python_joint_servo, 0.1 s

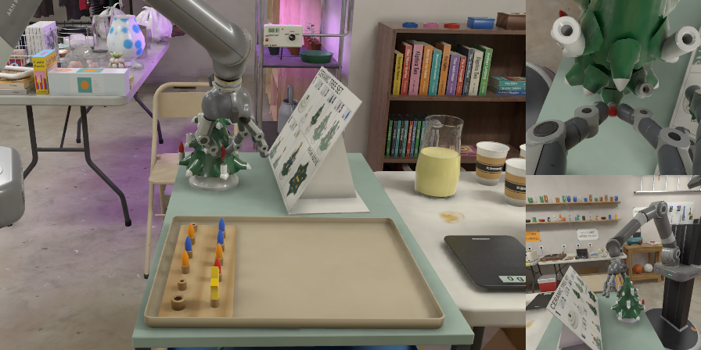R joints -9 27 -11 102 14 62 -37, 616 93 117, 5 34 -94, 100 -2 5, 8, tips 0 -17 176, 30 96 176, 0 14 178, -30 94 176. Torso joints 674. Base. Camera 193 -1164 555, 36 86 -36, 93 -38 2
arm.servo_j([-0.152, 0.465, -0.191, 1.777, 0.251, 1.090, -0.639])
arm.gripper.move(0.008)
arm.move_thumb(0.000, -0.017, 0.176)
arm.move_index(0.030, 0.096, 0.176)
arm.move_middle(0.000, 0.014, 0.178)
arm.move_ring(-0.030, 0.094, 0.176)
torso.move(0.674)
base.move(0.000, 0.000, 0.000)

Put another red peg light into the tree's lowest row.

arm.servo_j([-0.150, 0.473, -0.189, 1.778, 0.259, 1.079, -0.639])
arm.gripper.move(0.000)
arm.move_thumb(0.000, -0.010, 0.173)
arm.move_middle(0.000, 0.002, 0.173)
arm.move_ring(-0.030, 0.095, 0.176)
